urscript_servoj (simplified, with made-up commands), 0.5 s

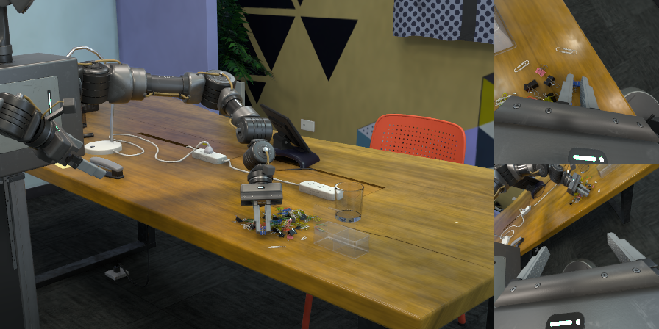R joints 80 40 -53 122 -65 15 -66, 455 -59 299, 1 81 -59, 92 -24 -31, 110. L joints 75 67 -96 94 -33 7 -111, 577 392 25, 44 -47 -76, -74 -68 -1, 14. Torso joints 671. Camera 1631 -935 706, -61 74 -29, 77 64 -1
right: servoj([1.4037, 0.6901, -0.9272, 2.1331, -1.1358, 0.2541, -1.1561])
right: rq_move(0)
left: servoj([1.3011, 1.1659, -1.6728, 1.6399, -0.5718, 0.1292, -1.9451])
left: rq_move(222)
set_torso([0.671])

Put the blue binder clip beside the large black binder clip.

left: servoj([1.3528, 1.2738, -1.6790, 1.7784, -0.7004, 0.2840, -2.1562])
left: rq_move(255)
